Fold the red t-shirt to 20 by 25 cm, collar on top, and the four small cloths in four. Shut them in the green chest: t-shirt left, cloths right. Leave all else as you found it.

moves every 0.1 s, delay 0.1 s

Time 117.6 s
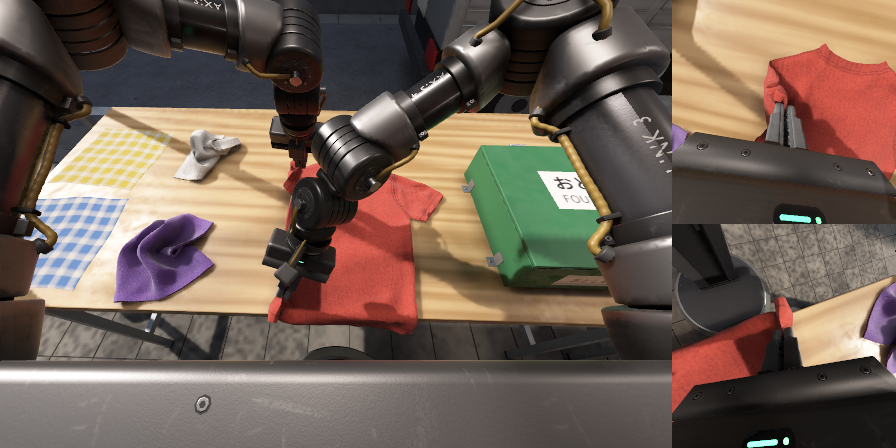C556 R475619288460586468408463515004e552525328 L479608366489596525599513492004e434518325 E500556

R514502500504496509500e525509504 L535511500498514506500
R515503499503496510500e529513504 L534514499498514506500
R515504499504496510500e531515504 L533515499498514506500
R515505499504498509500 L531516499498511506500
R514507500504499509500 L529518499498508506500
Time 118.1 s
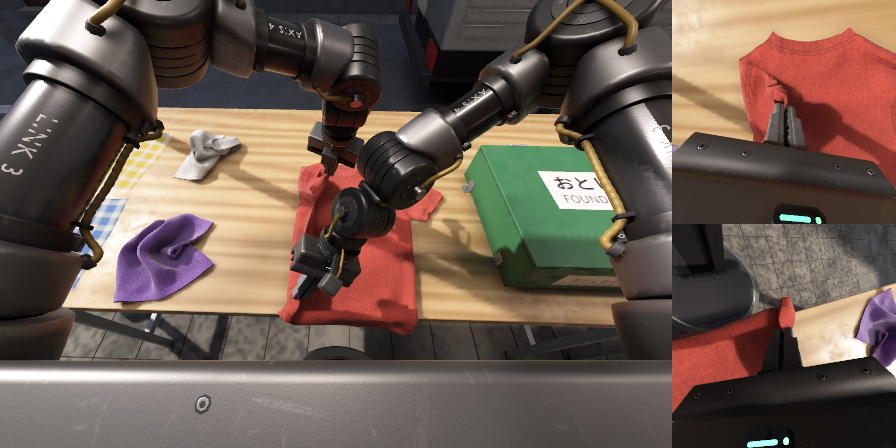C556 R482620288448580471415447506004e566530329 L496615365485596523592522468004e455522324 E500556

R512508500503499508500 L525519499499506506500
R511508499502499507500 L521519499499505505500
R508506499502500506500 L515515499500503503500
R506505500502500504500 L510511499500502502500
R503503500501500502500 L504506500
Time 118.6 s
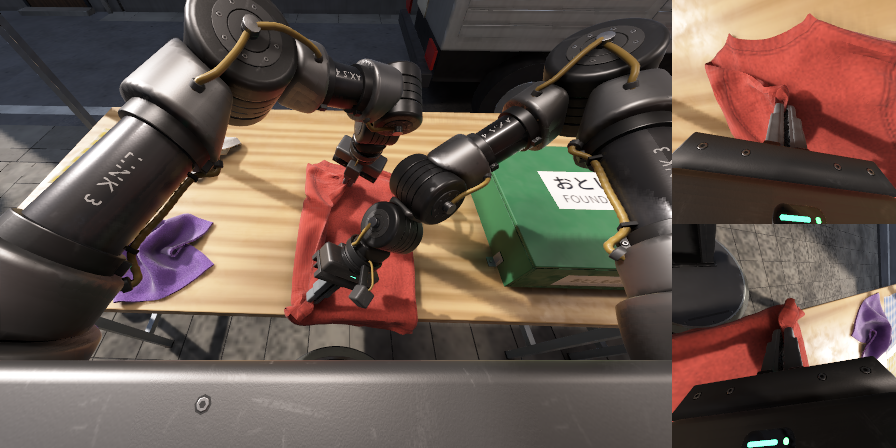C556 R488624287438574474423437503004e579541330 L507624365479595523587529460004e473532320 E500556

hold
hold
hold
hold
hold
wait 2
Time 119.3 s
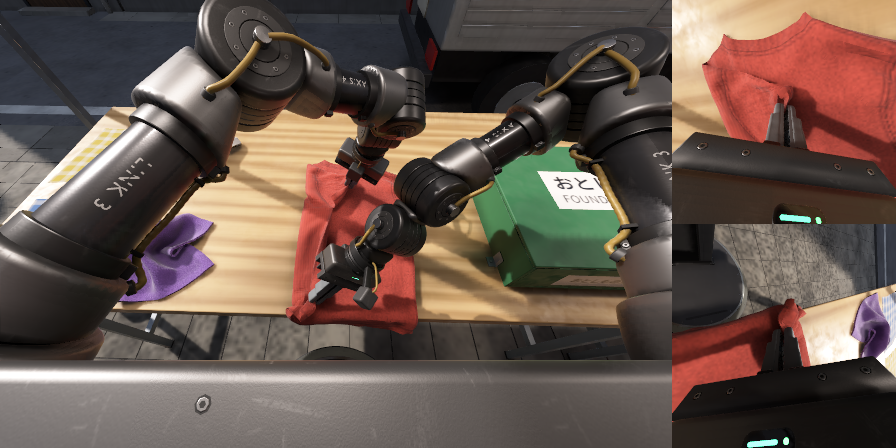C556 R488624288438574474423436502004e581543330 L508625365478595523586530459004e476533320 E500556

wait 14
R500500500500500500518 L501500500500501500518
hold
L500500500500500500500
hold
hold
hold
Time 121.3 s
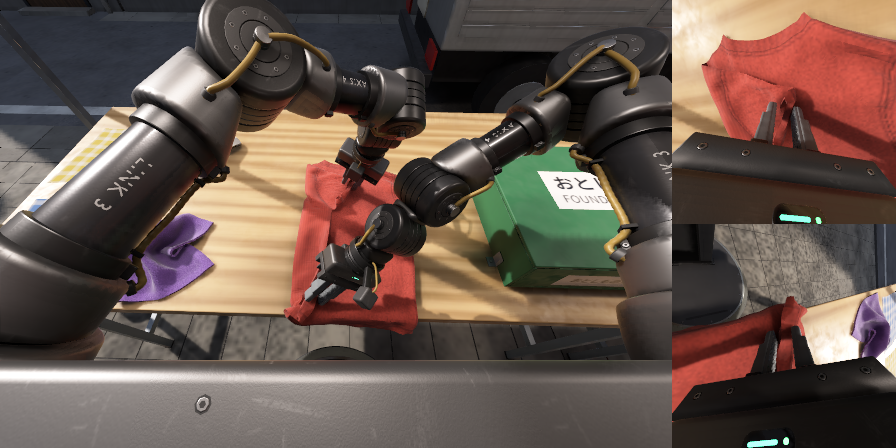C556 R488624288438574474423436502022e581543330 L508625365478595523586530459022e476533320 E500556

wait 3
R505499499 L508499498500500497500
R510498499 L516498497499500494500
R517495499 L521496496499500490500
R522492499500500499504e520486494 L521493495499500488504
R527485501501500494500 L515484495499499487500
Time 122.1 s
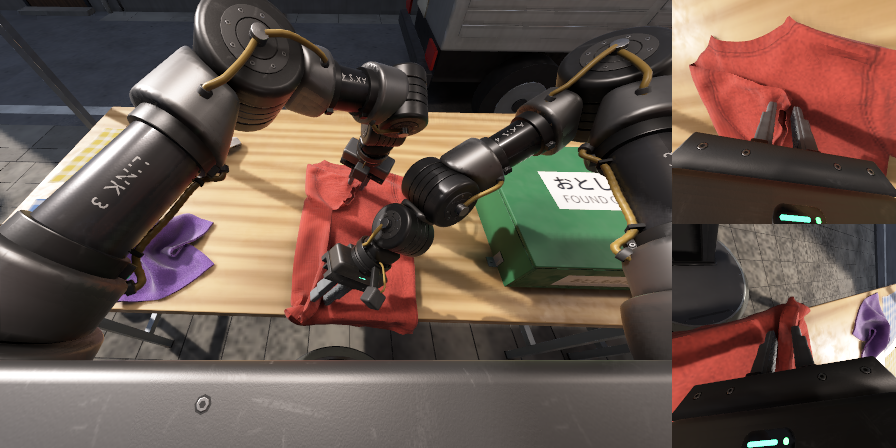C556 R492623287438574474423436502022e586542329 L513624364486596522588523459022e474533320 E500556

R529478503502501488505 L508476495498497487509
R531473505502502485500 L503470495498496488500
R532473506502502485500 L501471495498496489500
R531477507502503488500 L498477495498496494500
R529482507502504490500e500450477 L496482496498497498500
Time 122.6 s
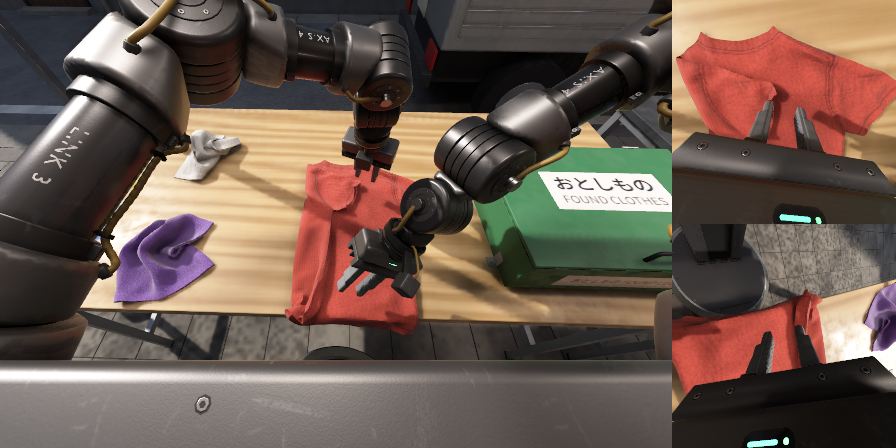C556 R507613289451584477413451503030e591520323 L518613362505598520593502463031e461525324 E500556

R524487505501504492505e473428468 L495487496498497500504
R520489507501504493500e447417459 L493489497
R517489510502504494500e460440464 L490490496499498500500
R517490509501504494500 L489491497500498500500
R521492508500504494500 L490491498499498501503
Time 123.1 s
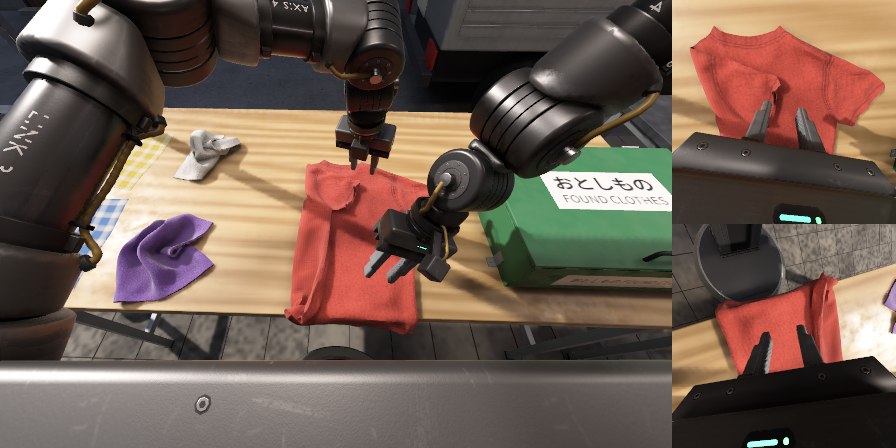C556 R519605293462591483407463508035e579488307 L515606360507598518594500467035e457521324 E500556

R529490512501505493500e518487482 L485490497499497501500
R533485516504507491505e526486477 L475486495498496501500
R533482519506507491500e530488477 L466485493498496500500
R534483521505507491507e531494480 L462486493498496500505
R537486524504507490500e533500485 L458489494499496501500
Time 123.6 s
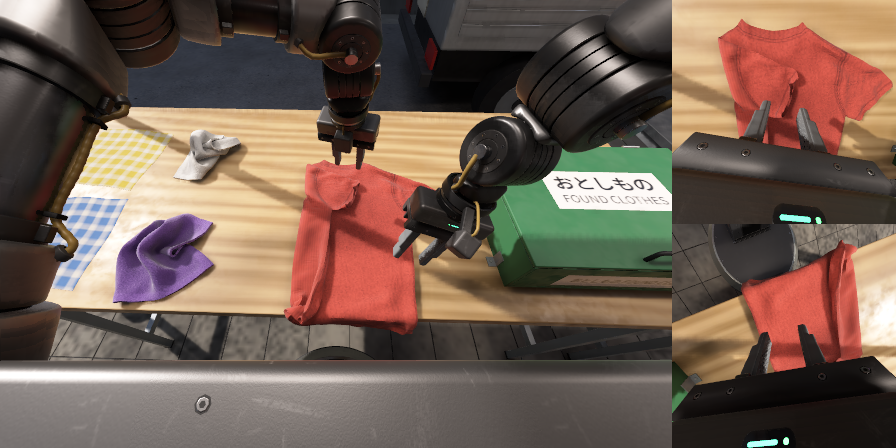C556 R533599300473596491405474516040e588481297 L504600358505599516596500472038e446516324 E500556

R537490525503507490500e530506490 L457492495498496501500
R534492524503507491500e527509495 L458494495498497501500e463487494
R528493521503506492503e523512498 L461496495499497500500e468483491
R521495516502504493500e517512502 L469498495499498500500e476487492
R515497511502503495500e512510503 L478499497499498500503
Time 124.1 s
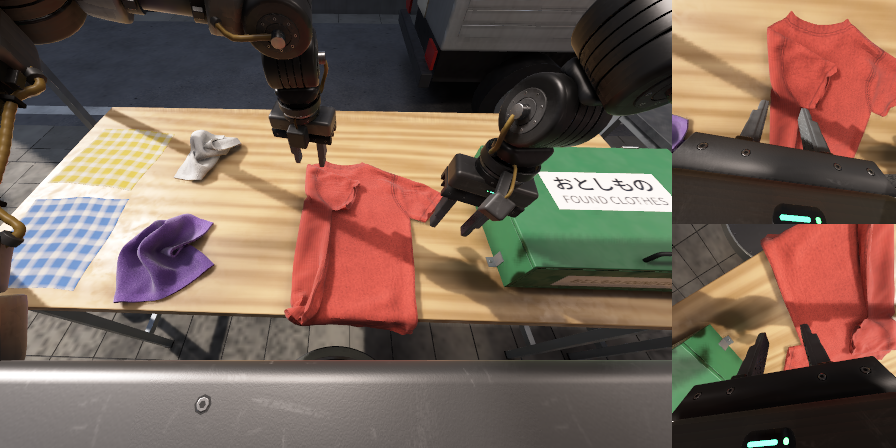C556 R550594311487599499404488526045e603483291 L483596355503599514598500478043e427510321 E500556

R508500506 L489499499
hold
hold
hold
L500500500
